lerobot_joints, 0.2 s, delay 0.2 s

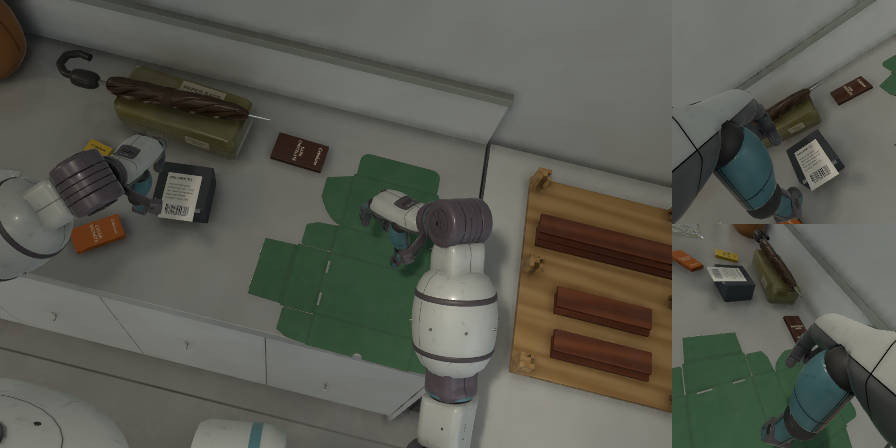R joints 19 37 11 112 63 -95 -21, 549 -388 205, -11 6 -99, 80 59 -5, 57, tips 22 4 153, 22 108 155, 8 55 93. L joints 48 31 -43 128 26 -101 49, 581 61 270, 3 -1 -100, -99 11 -3, 40, tips 22 -15 150, 24 -95 140, 8 -54 93. Torso joints 560. Base. Camera 31 -229 1342, 43 -5 -90, 7 -99 9
{"right_j1.pos": 18.6, "right_j2.pos": 37.1, "right_j3.pos": 10.7, "right_j4.pos": 112.4, "right_j5.pos": 62.7, "right_j6.pos": -95.2, "right_j7.pos": -20.7, "right_grip.pos": 48, "right_thumb_x.pos": 21.8, "right_thumb_y.pos": 4.2, "right_thumb_z.pos": 153.4, "right_index_x.pos": 21.7, "right_index_y.pos": 108.1, "right_index_z.pos": 154.8, "right_middle_x.pos": 7.9, "right_middle_y.pos": 54.5, "right_middle_z.pos": 92.6, "left_j1.pos": 47.9, "left_j2.pos": 31.5, "left_j3.pos": -43.4, "left_j4.pos": 127.6, "left_j5.pos": 25.6, "left_j6.pos": -100.5, "left_j7.pos": 49.4, "left_grip.pos": 33, "left_thumb_x.pos": 22.1, "left_thumb_y.pos": -14.7, "left_thumb_z.pos": 149.9, "left_index_x.pos": 23.6, "left_index_y.pos": -95.1, "left_index_z.pos": 140.5, "left_middle_x.pos": 8.0, "left_middle_y.pos": -54.3, "left_middle_z.pos": 93.0, "t1.pos": 560.0, "forward.pos": 0.0, "left.pos": 0.0, "turn_left.pos": 0.0}

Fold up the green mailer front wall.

{"right_j1.pos": 20.0, "right_j2.pos": 36.8, "right_j3.pos": 6.0, "right_j4.pos": 103.2, "right_j5.pos": 70.4, "right_j6.pos": -97.0, "right_j7.pos": -37.8, "right_grip.pos": 48, "right_thumb_x.pos": 21.7, "right_thumb_y.pos": 5.3, "right_thumb_z.pos": 153.7, "right_index_x.pos": 21.7, "right_index_y.pos": 110.2, "right_index_z.pos": 155.1, "right_middle_x.pos": 7.7, "right_middle_y.pos": 54.6, "right_middle_z.pos": 92.8, "left_j1.pos": 46.0, "left_j2.pos": 24.6, "left_j3.pos": -51.9, "left_j4.pos": 128.1, "left_j5.pos": 17.2, "left_j6.pos": -101.2, "left_j7.pos": 52.5, "left_grip.pos": 27, "left_thumb_x.pos": 23.0, "left_thumb_y.pos": -20.5, "left_thumb_z.pos": 138.9, "left_index_x.pos": 24.2, "left_index_y.pos": -92.3, "left_index_z.pos": 135.1, "left_middle_x.pos": 9.0, "left_middle_y.pos": -54.3, "left_middle_z.pos": 93.0, "t1.pos": 560.2, "forward.pos": 0.0, "left.pos": 0.0, "turn_left.pos": 0.0}
